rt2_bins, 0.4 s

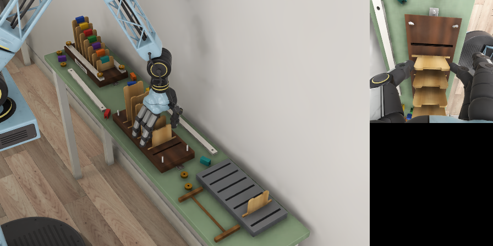R 591 -169 102, -1 -2 -100, -100 -7 1, 80, tips 0 -51 176, 30 100 175, 0 52 178, -30 95 176. Base. Camera -60 -1420 1284, 40 66 -63, 86 -51 0

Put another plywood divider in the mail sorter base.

0 128 128 128 128 128 128 96 128 120 127 128 137 123 128 136 128 128 139 122 128 128 128
